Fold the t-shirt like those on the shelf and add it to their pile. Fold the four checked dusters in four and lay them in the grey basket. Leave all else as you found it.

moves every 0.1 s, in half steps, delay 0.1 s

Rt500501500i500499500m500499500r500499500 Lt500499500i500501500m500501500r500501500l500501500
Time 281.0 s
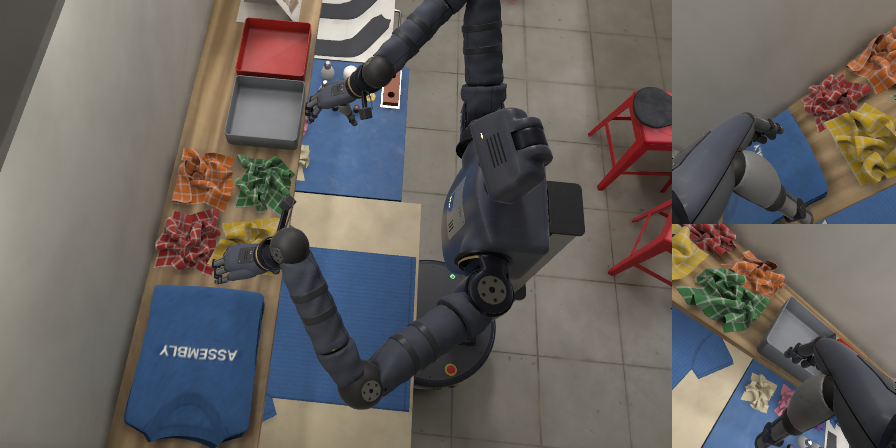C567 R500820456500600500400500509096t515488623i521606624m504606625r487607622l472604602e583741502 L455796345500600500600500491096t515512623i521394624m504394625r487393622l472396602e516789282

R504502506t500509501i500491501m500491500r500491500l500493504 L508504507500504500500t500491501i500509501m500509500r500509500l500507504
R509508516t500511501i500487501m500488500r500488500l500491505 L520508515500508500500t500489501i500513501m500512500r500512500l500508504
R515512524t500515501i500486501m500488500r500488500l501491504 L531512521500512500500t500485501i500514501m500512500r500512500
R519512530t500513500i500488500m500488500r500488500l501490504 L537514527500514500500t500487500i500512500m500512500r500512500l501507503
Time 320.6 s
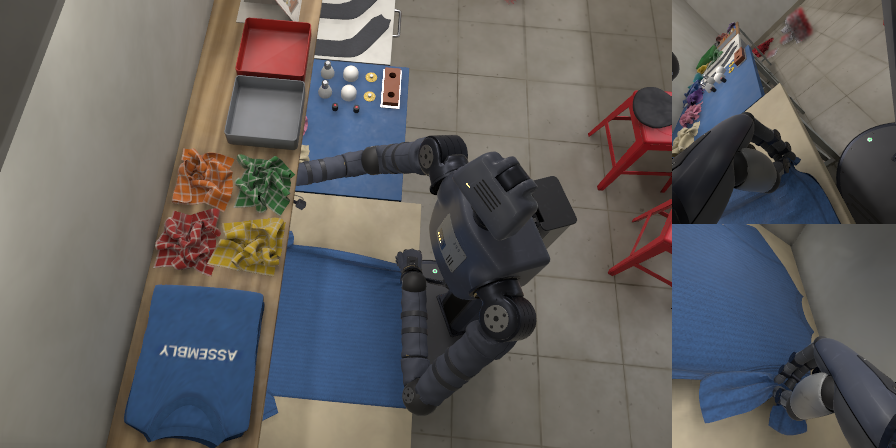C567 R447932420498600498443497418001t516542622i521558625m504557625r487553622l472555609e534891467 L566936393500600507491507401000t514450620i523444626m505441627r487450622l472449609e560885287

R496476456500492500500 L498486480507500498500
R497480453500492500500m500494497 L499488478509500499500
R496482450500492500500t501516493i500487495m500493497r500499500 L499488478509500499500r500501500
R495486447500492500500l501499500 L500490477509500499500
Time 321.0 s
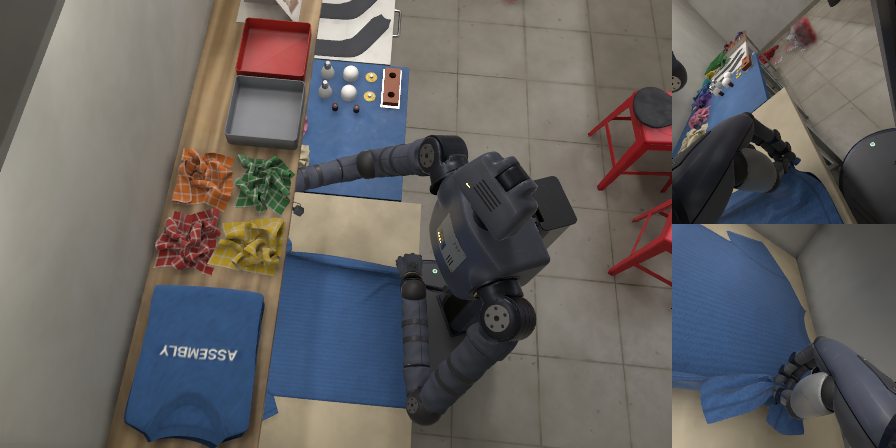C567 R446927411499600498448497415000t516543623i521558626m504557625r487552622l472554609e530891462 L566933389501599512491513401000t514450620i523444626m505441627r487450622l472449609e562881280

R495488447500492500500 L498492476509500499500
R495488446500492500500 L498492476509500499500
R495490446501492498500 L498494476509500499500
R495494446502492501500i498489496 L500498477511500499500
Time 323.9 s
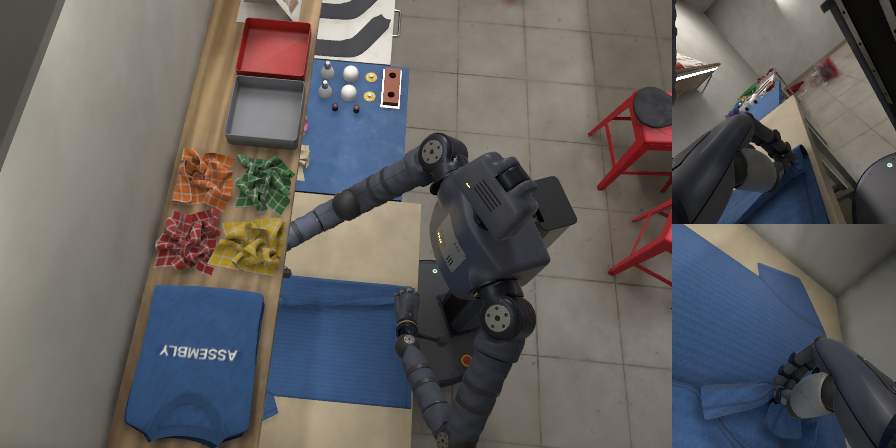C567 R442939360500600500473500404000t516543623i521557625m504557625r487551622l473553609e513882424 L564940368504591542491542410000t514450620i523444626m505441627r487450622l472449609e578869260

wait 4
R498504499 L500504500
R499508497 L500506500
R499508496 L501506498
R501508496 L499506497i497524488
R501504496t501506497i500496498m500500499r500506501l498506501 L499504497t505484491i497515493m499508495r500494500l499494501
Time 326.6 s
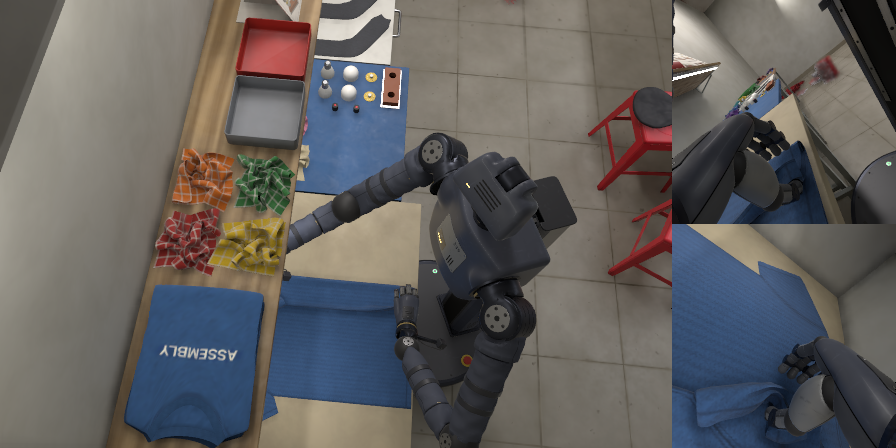C567 R441941359500600500473500404046t515516625i521577625m504577625r487577622l472579609e512881421 L563941366504591542491542410042t515482624i521424625m504424625r488424622l472422609e579870260

R505486498500502500500 L498486495496498501500
R507478498500506500500 L496478494494496500500
R510468495500508500500 L494472494491494501500
R513462494500508500500 L492466493489494501500
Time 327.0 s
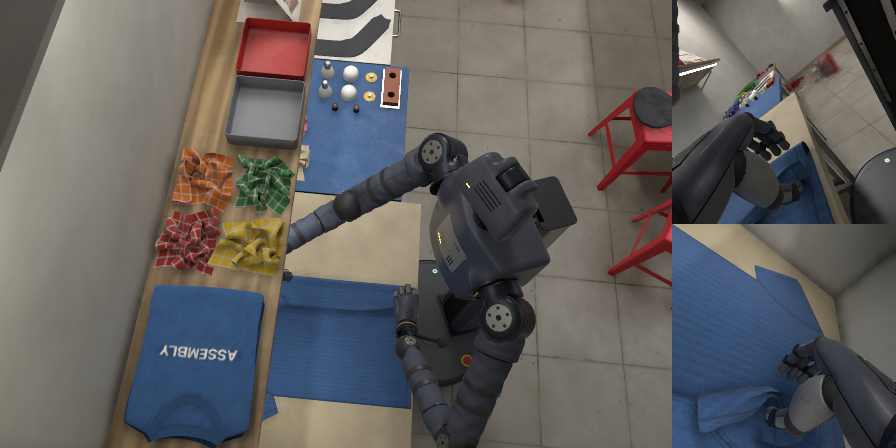C567 R442937358500600500470500405046t515516625i521577625m504577625r487577622l472579609e513882423 L563938365503592539493539408042t515482624i521424625m504424625r488424622l472422609e577866258

R515460494500510500500 L489462494487494500500e458450494
R514460496501510498500 L491462495487496500500e486470493
R512462496501508498500 L493464496489494501500e514490490
R512468496500508500500 L493472496490494499500e520500492
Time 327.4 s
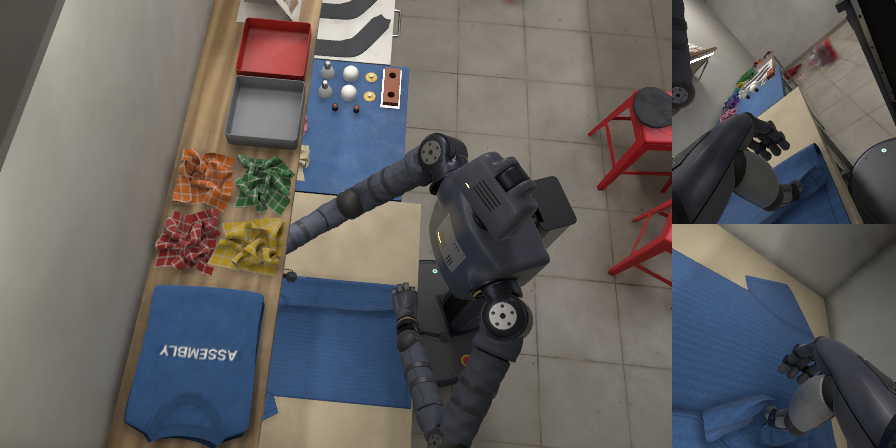C567 R445928357500600500463500407046t515516625i521577625m504577625r487577622l472579609e515885426 L560930363501595530496530405042t515482624i521424625m504424625r488424622l472422609e570857256

R510478495 L495480496492496499500
R504488499500502500500 L497490497
R500496500
hold
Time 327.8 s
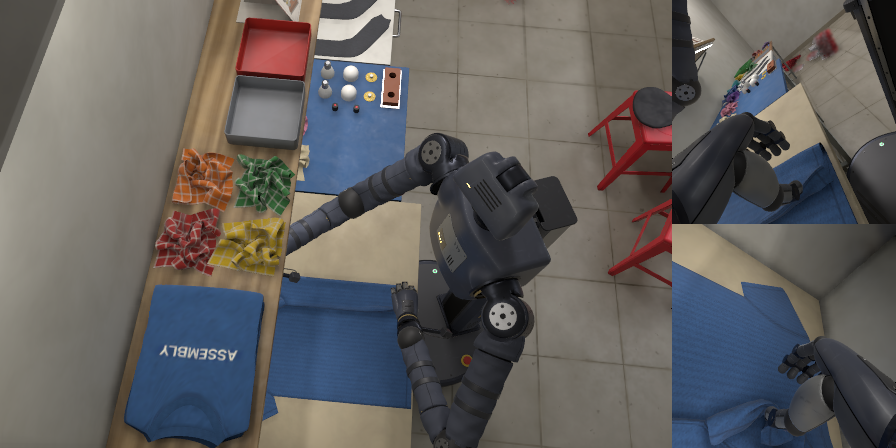C567 R447924356500600500460500408046t515516625i521577625m504577625r487577622l472579609e516885427 L559926362500597526499526403042t515482624i521424625m504424625r488424622l472422609e573857255

hold
hold
hold
R501506511496498501500e499502521 L502504507494502500500
R500512523492496504500e502506539 L504508512487504500500
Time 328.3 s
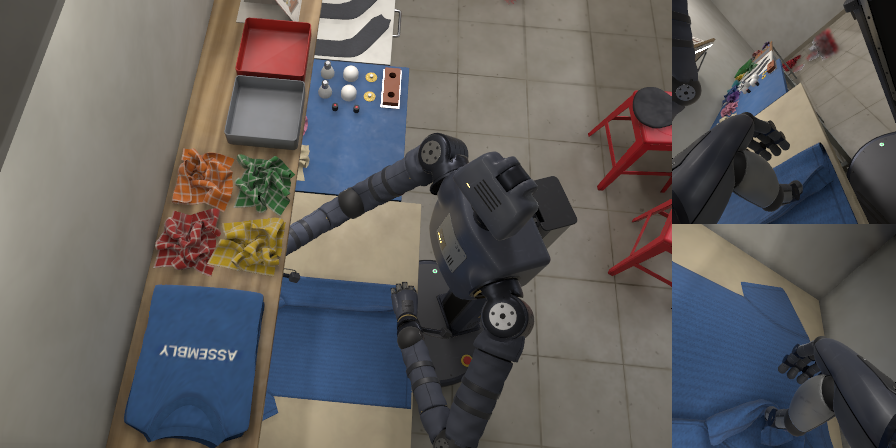C567 R447924356500600500460500408046t515516625i521577625m504577625r487577622l472579609e516885427 L559926362500597525499525403042t515482624i521424625m504424625r488424622l472422609e573856255

R501516534490492505500e505508548 L505512516483504501500
R502518537486490504500e510510546 L506514519478504501500
R501520540486490504500 L508516520477506500500
R501520540486492504500 L506518519477506500500
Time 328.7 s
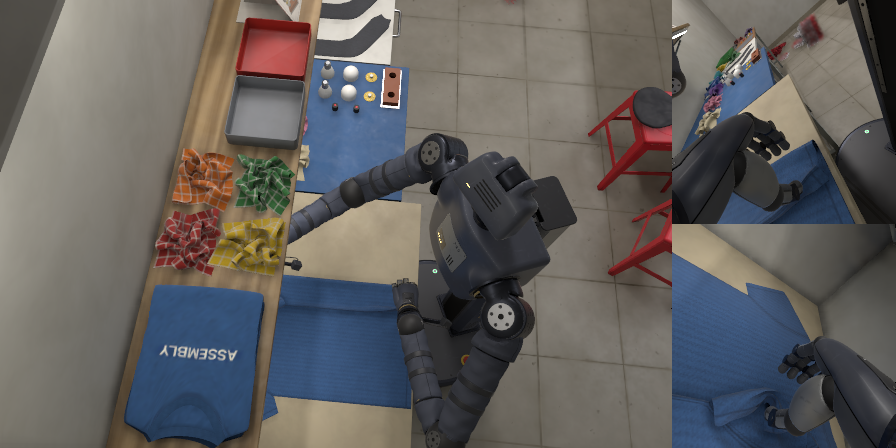C567 R447928363497600491466490406046t515516625i521577625m504577625r487577622l472579609e517887436 L561929366501599511495511401042t515482624i521424625m504424625r488424622l472422609e570863260

R502524537488492504500 L505518516478506501500
R500524532488492504500 L505518516482504502500
R500522523491494501500 L504518512487504502500
R499522516496496501500 L504518508491502501500
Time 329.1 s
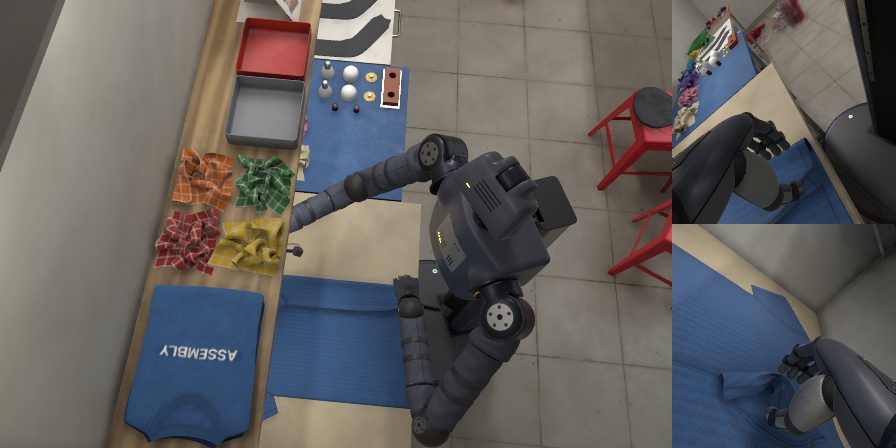C567 R447932370494598482472481406046t515516625i521577625m504577625r487577622l472579609e521890442 L562934369500600496491496400042t515481624i521424625m504424625r488424622l472422609e563869268

R498524506 L502520501496502501500
R497526497 L501520498
R496526494500500500500 L501520496500500500500
R496524494 L501522496
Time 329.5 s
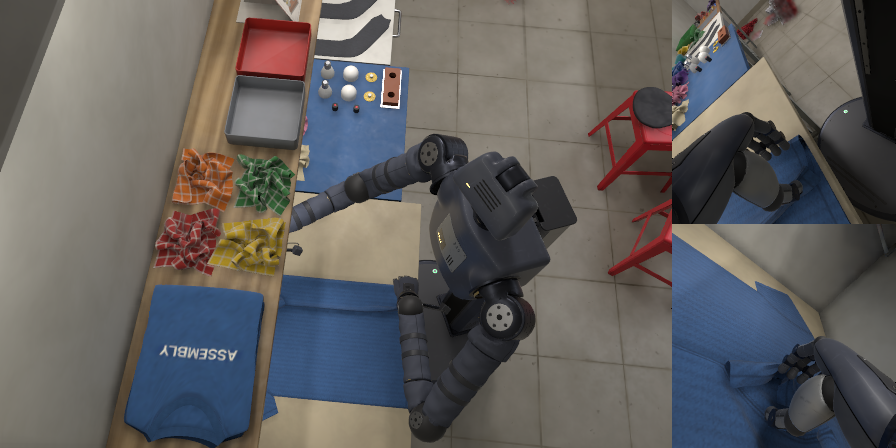C567 R447938371495598480474480406046t515516625i521577625m504577625r487577622l472579609e522890442 L562938369499600493490493401042t515481624i521424625m504424625r488424622l472422609e561872271

R495520490 L500518494
R496514488 L498512493
R496508486 L499508491
R496504482 L499506489
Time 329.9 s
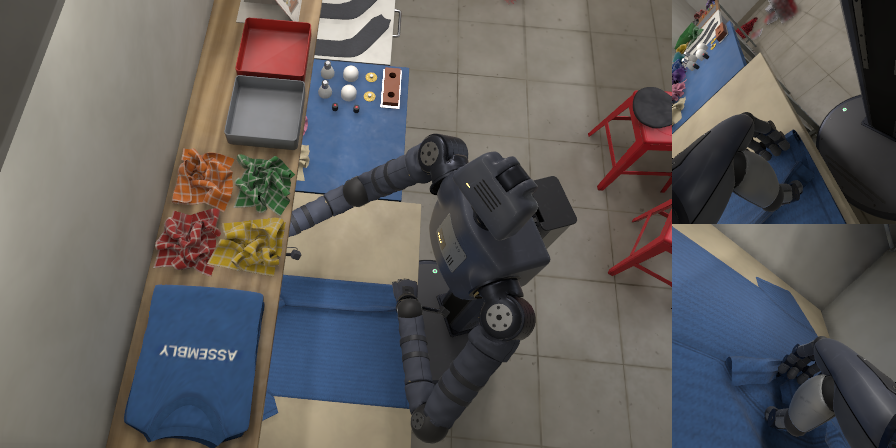C567 R446942369495598480474479406046t515516625i521577625m504577625r487577622l472579609e521890439 L562941367499600493490493401042t515481624i521424625m504424625r488424622l472422609e563872270

R494500475 L498504487
R493498470 L499502483
R493500464 L498502480
R494500462 L497502478
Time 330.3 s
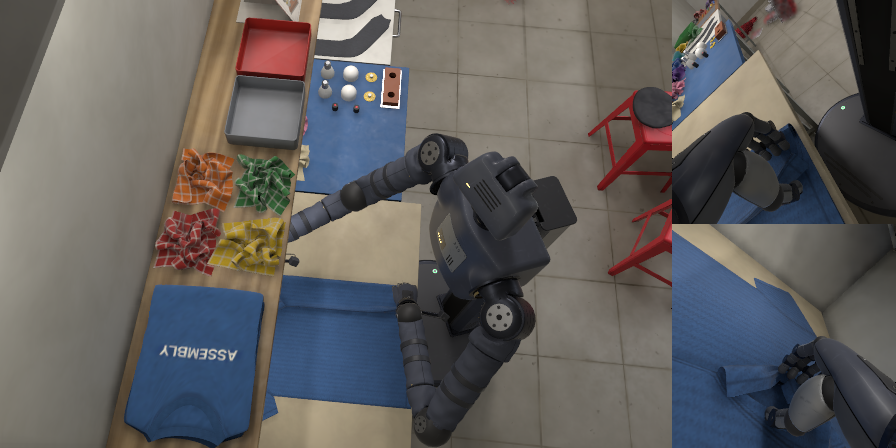C567 R444942363495598480474479406046t515516625i521577625m504577625r487577622l472579609e519889434 L562942364499600493490493401042t515481624i521424625m504424625r488424622l472422609e564871268

R493500459 L498502476
R492500461 L500502477
R494500462 L500502477
R493500464 L498502476
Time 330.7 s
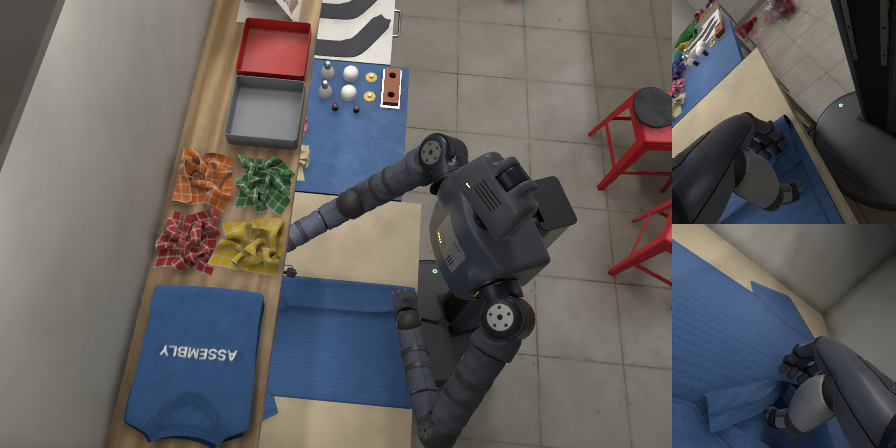C567 R443942355495598480474480406046t515516625i521577625m504577625r487577622l472579609e516886426 L561943359499600493490493401042t515481624i521424625m504424625r488424622l472422609e566868265

R493498464497504501500 L498500476
R493498464493508502500 L498500474
R493500466489512502500 L498502474
R493498466485516506500 L497502472
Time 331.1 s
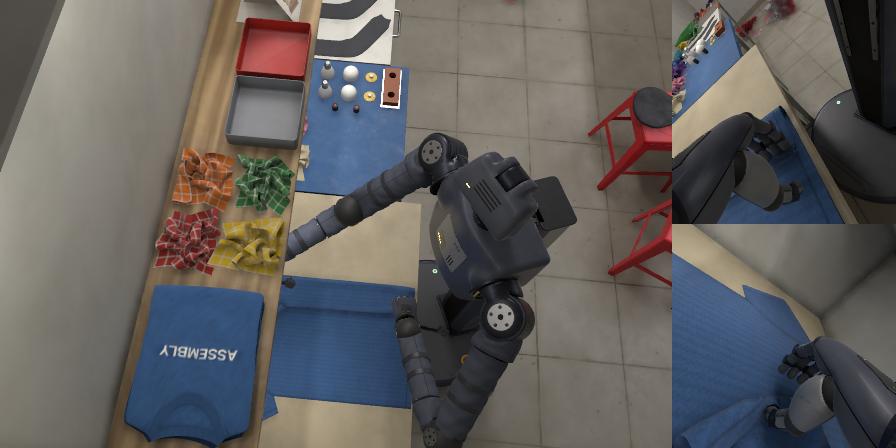C567 R441942346493597477470476408046t515516625i521577625m504577625r487577622l472579609e515883419 L561943353499600493490493401042t515481624i521424625m504424625r488424622l472422609e569864261

R494498468485520507500 L497502472
R494498468487520506500 L498500474
R494498475490514505500 L497500478
R498496480492510504500 L496500480
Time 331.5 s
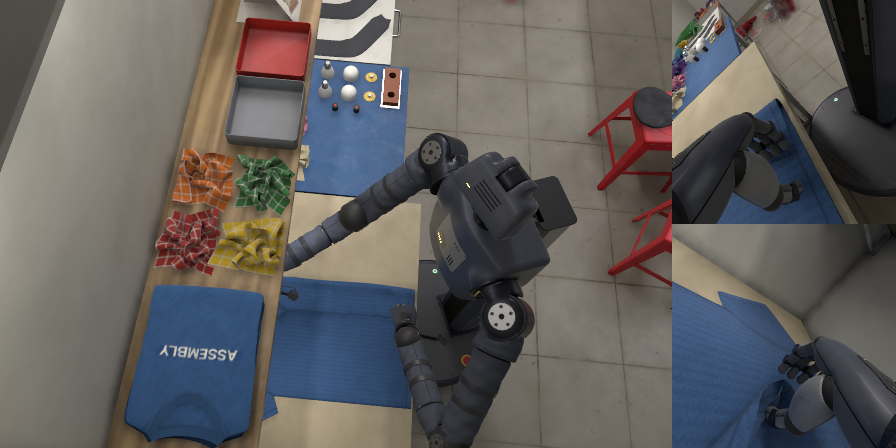C567 R439942339485594469459465415046t515516625i521577625m504577625r487577622l472579609e518885416 L560943348499600493490493401042t515481624i521424625m504424625r488424622l472422609e572860258

R505490487 L497492484500498500500
R510480489 L494482487502496501500e504478489
R518468491 L489468490504496499500
R523460493 L486460491505494498500
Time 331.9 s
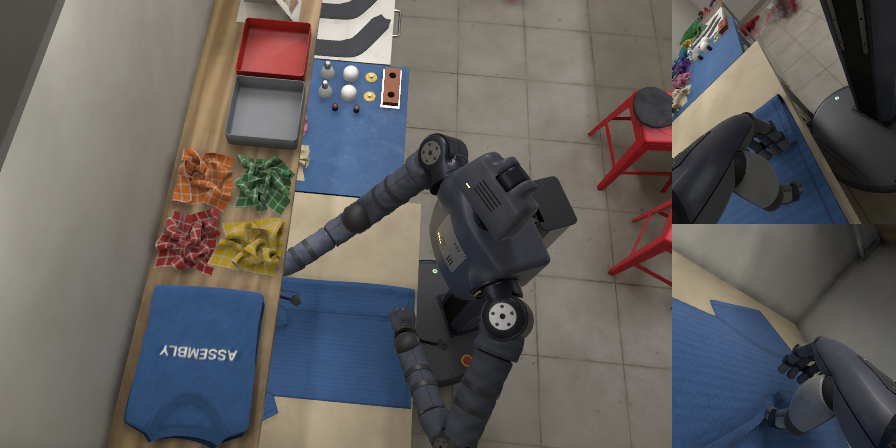C567 R440938336483593467457463418046t515516625i521577625m504577625r487577622l472579609e520887415 L559941344499600494492494400042t515481624i521424625m504424625r488424622l472422609e573857255

R525454494 L486454493506492500500
R528456493 L486454493506492500500
R523462495 L487462494504494499500
R516472495e501504515 L489472496503496499500
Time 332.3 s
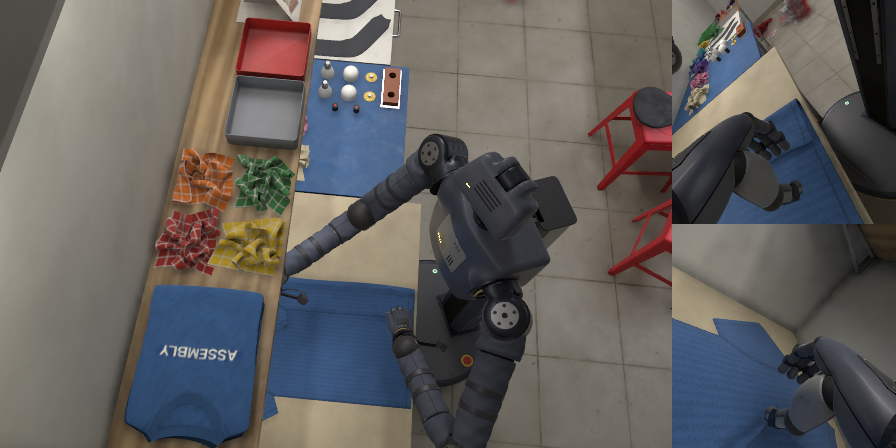C567 R446929334483593467457463418046t515516625i521577625m504577625r487577622l472579609e524891420 L556931342500600499498499400042t515481624i521424625m504424625r488424622l472422609e576850251

R508484496e495498513 L494484498502498501500
hold
L500500500
hold
R501500503
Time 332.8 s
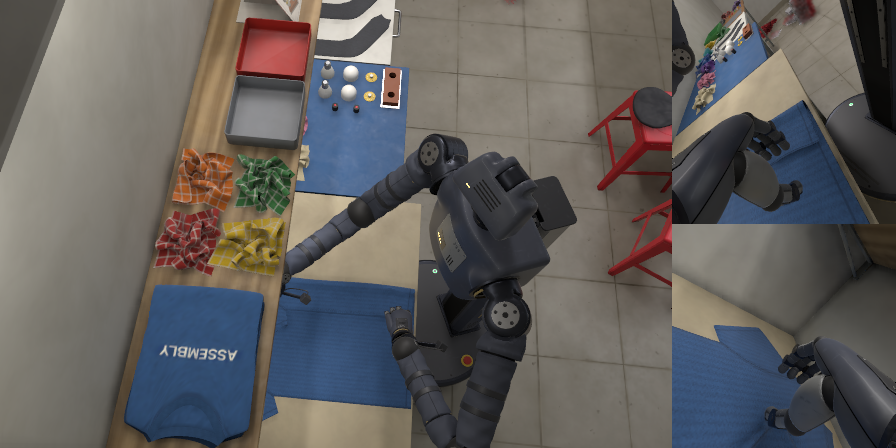C567 R447926334483593467457463418046t515516625i521577625m504577625r487577622l472579609e524892422 L555928342500600500499500400042t515481624i521424625m504424625r488424622l472422609e577848250

R505500516503502499500e501504522
R511500535505504498500e498504544
R515498548508506496500e496502560
R519498555508508494500e500504561
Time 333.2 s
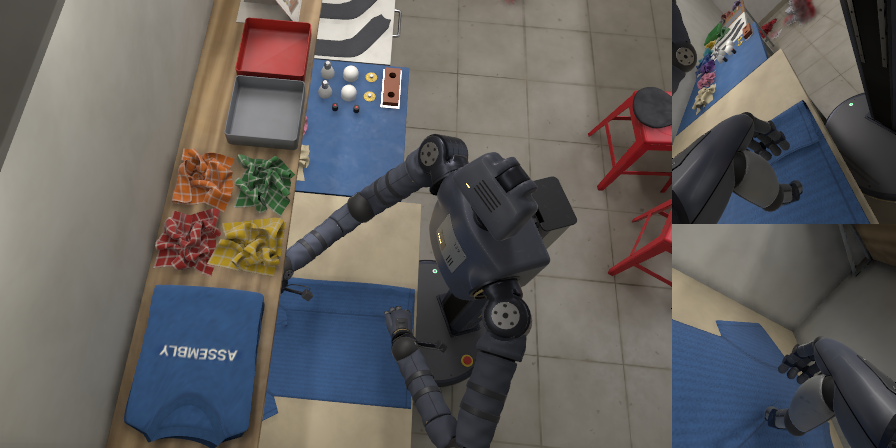C567 R449926339483594470455466418046t515516625i521577625m504577625r487577622l472579609e524892427 L554928342500600500499500400042t515481624i521424625m504424625r488424622l472422609e577848250

R520500560509508492500e510508556
R520500564511508493500
R522498571511510493500
R524498574511510491500
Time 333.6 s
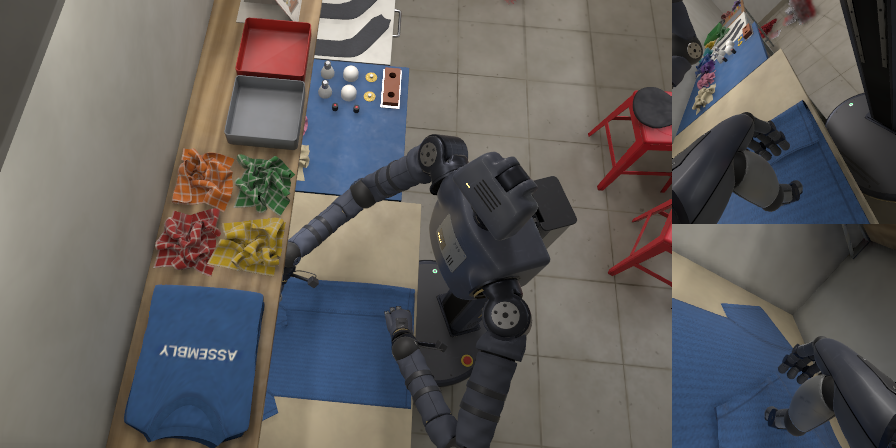C567 R454926353486597478448474419046t515516625i521577625m504577625r487577622l472579609e526894439 L555928342500600500499500400042t515481624i521424625m504424625r488424622l472422609e577848250

R523498575511510491500
R523498575513510492500
R524500574513510492500
R522498571511510491500
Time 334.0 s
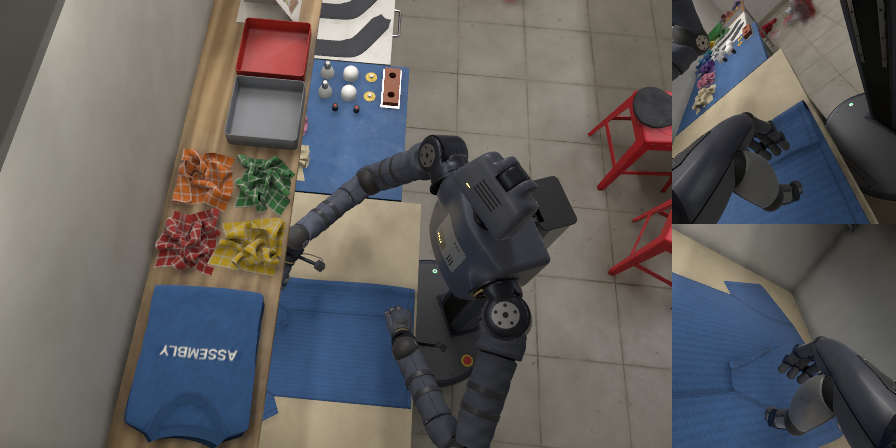C567 R459925370490599488440485421046t515516625i521577625m504577625r487577622l472579609e530895451 L555928342500600500499500400042t515481624i521424625m504424625r488424622l472422609e577848250

R522498567510510491500
R519500563510508491500
R517500556509506492500
R515498549508506494500
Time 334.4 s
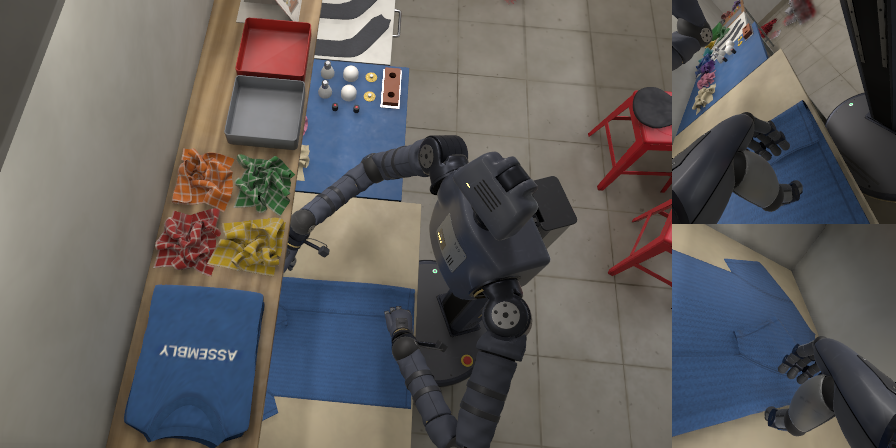C567 R464925385496600496434494425046t515516625i521577625m504577625r487577622l472579609e534894461 L555928342500600500499500400042t515481624i521424625m504424625r488424622l472422609e577848250

R512498540506506494500
R509500529504504495500
R505500516
hold
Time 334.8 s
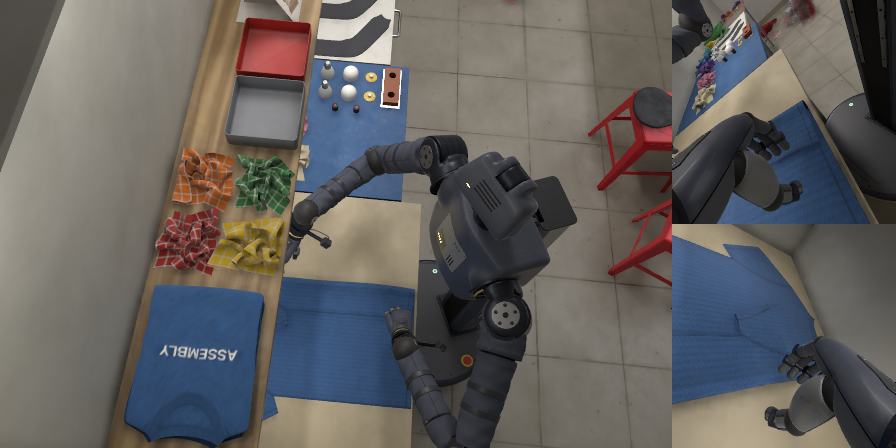C567 R467925393500600500431500427046t515516625i521577625m504577625r487577622l472579609e536892467 L555928342500600500499500400042t515481624i521424625m504424625r488424622l472422609e577848250

hold
hold
Le509508499
Le525526500
Le538538500
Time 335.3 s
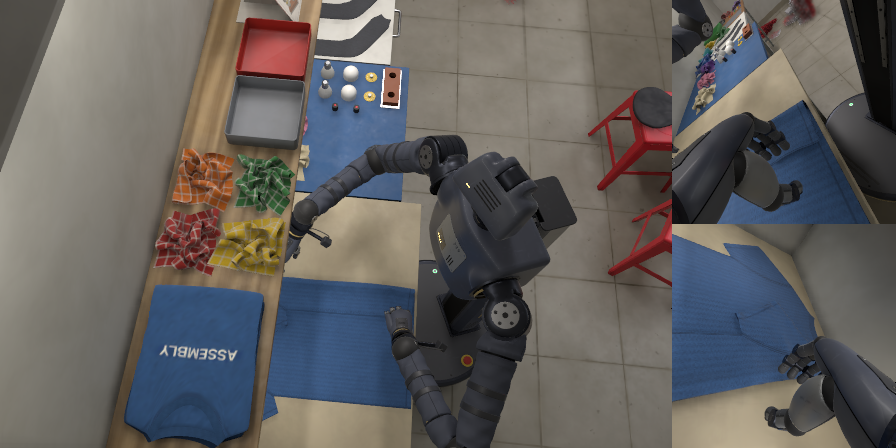C567 R467925393500600500431500427046t515516625i521577625m504577625r487577622l472579609e536892468 L554928342500600500499500400042t515481624i521424625m504424625r488424622l472422609e578848250

Le541542503
Le542542506
Le539542509
Le539542511
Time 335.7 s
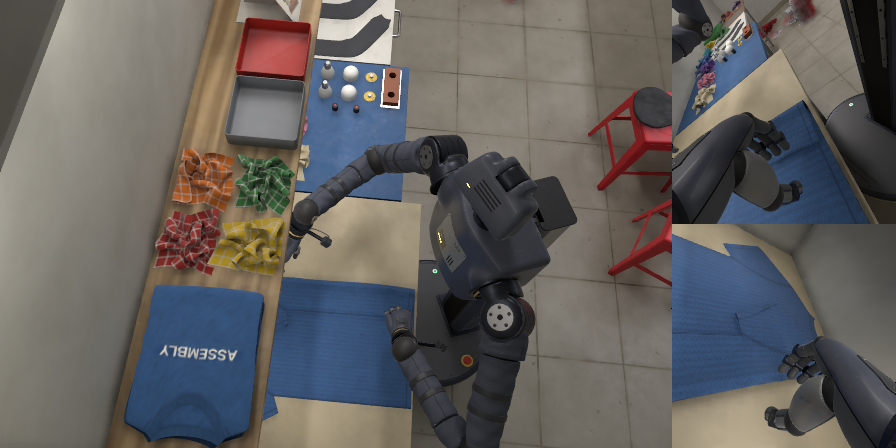C567 R467925393500600500431500427046t515516625i521577625m504577625r487577622l472579609e536892468 L555928342500600500499500400042t515481624i521424625m504424625r488424622l472422609e586857251

Le538540513
Le537540517
Le536542519
Le537542521
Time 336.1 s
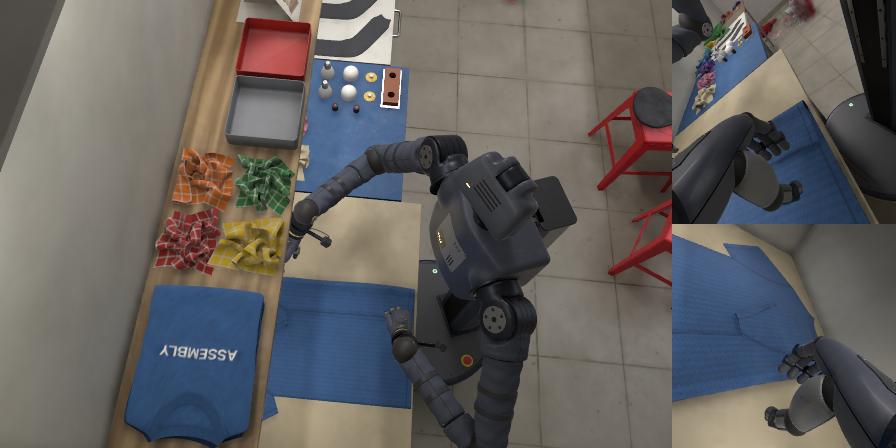C567 R467925393500600500431500427046t515516625i521577625m504577625r487577622l472579609e536892468 L555928342500600500499500400042t515481624i521424625m504424625r488424622l472422609e595866254

Le538542526
Le538544530
Le537546534
Le537548540
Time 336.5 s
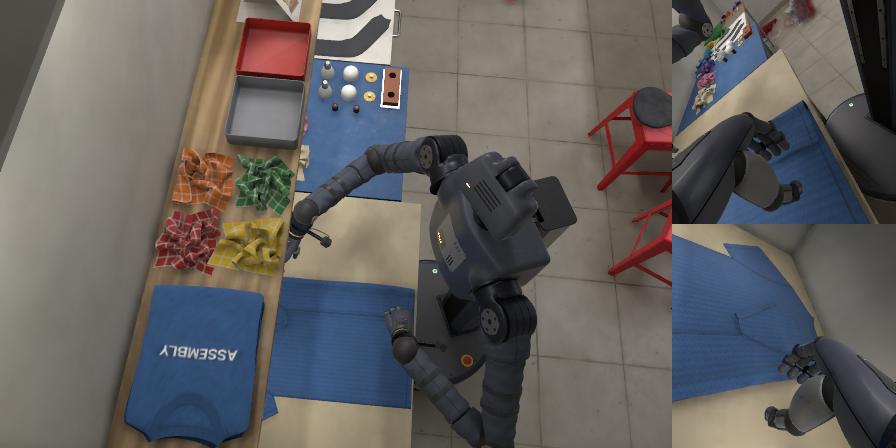C567 R467925393500600500431500427046t515516625i521577625m504577625r487577622l472579609e536892468 L555928342500600500499500400042t515481624i521424625m504424625r488424622l472422609e603875259

Le537548546
Le537548553
Le537550559
Le535550565
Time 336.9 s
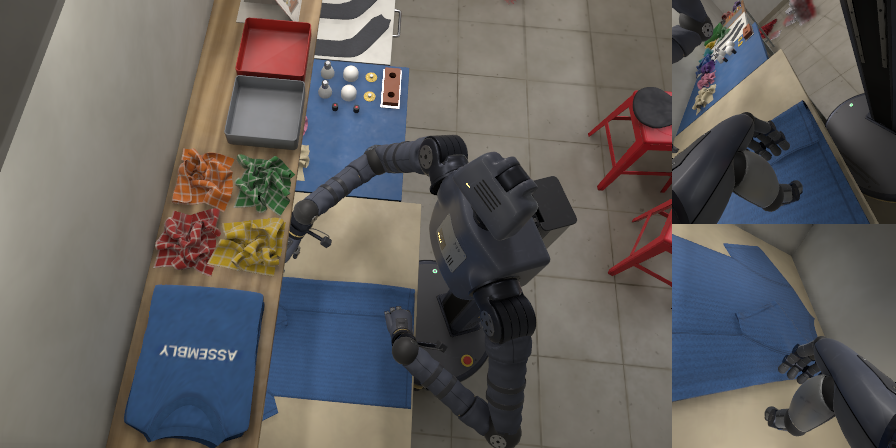C567 R467925393500600500431500427046t515516625i521577625m504577625r487577622l472579609e536892468 L555928342500600500499500400042t515481624i521424625m504424625r488424622l472422609e612886269

Le532548572
Le526542572
hold
Le503508516
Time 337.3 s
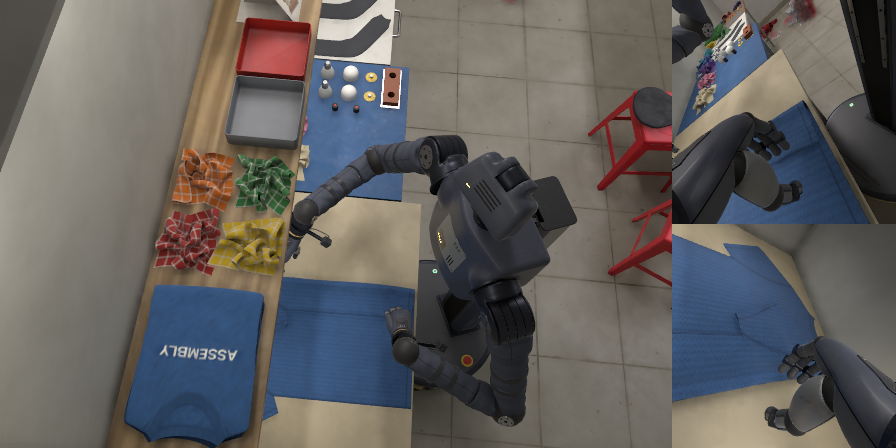C567 R467925393500600500431500427046t515516625i521577625m504577625r487577622l472579609e536892468 L555928342500600500499500400042t515481624i521424625m504424625r488424622l472422609e619896284

hold
hold
hold
B497500500
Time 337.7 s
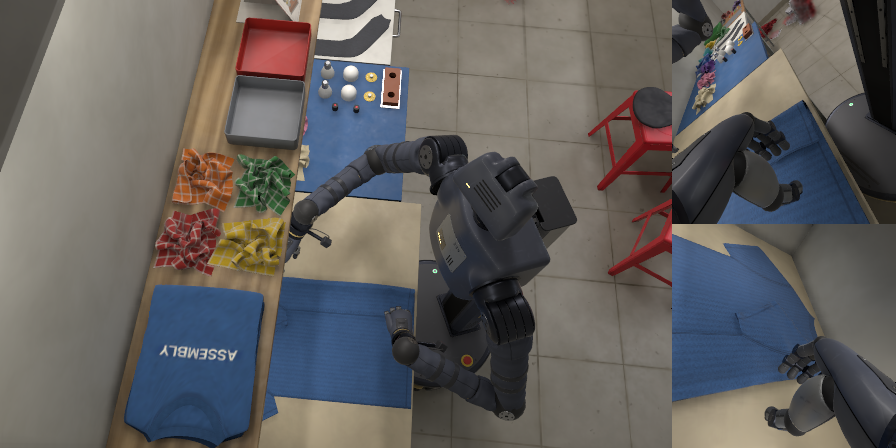C567 R467925393500600500431500427046t515516625i521577625m504577625r487577622l472579609e536892468 L555928342500600500499500400042t515481624i521424625m504424625r488424622l472422609e620897286

B486500500
B473500500
B465500500
B468500500
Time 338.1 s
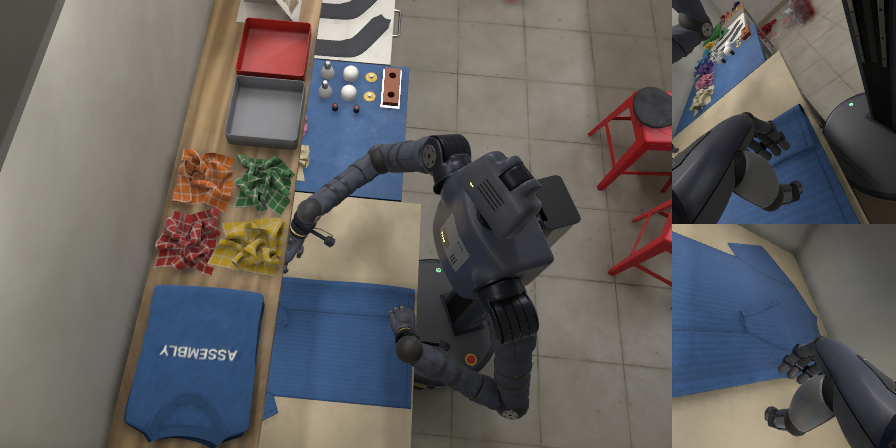C567 R471926394501600500431500427046t515516625i521577625m504577625r487577622l472579609e542892469 L559928343500600500499500400042t515481624i521424625m504424625r488424622l472422609e625897287

B480500500
B494500504
B501500514
B502500529
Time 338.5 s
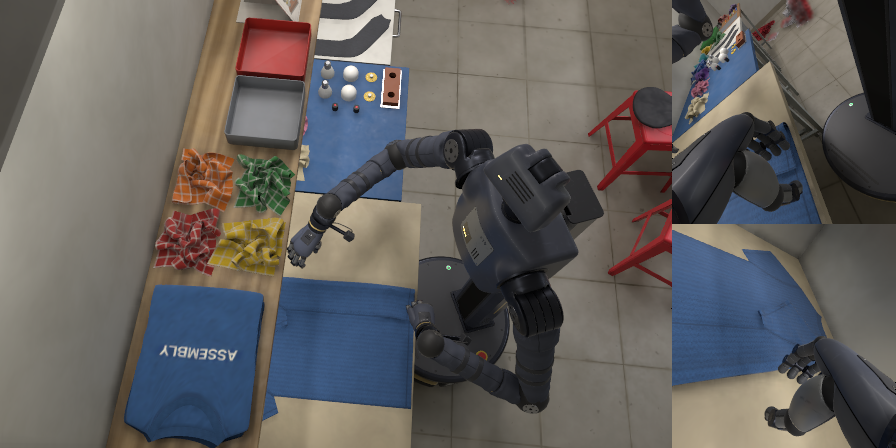C567 R482924397499600499432499427046t515516625i521577625m504577625r487577622l472579609e551892472 L570928347499600500499500400042t515481624i521424625m504424625r488424622l472422609e635897290

R503498497 B501500544
L509498499 B500500555
R503498497 B499500563
B499500569
